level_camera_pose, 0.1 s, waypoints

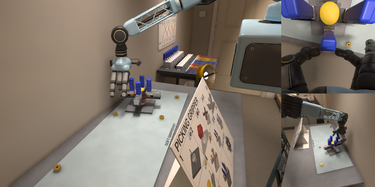R -105 377 885, 0 100 0, -19 1 -98, 38, tips 0 -32 157, 30 111 168, 0 29 160, -30 112 167. Camera 505, -2 43 90, 100 4 0
R474594471500600500481501402038t500500500i500500500m500500500r500500500

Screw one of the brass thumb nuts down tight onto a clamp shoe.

R472591467499600500481500402035t500503500i500512491m500499500r500511492
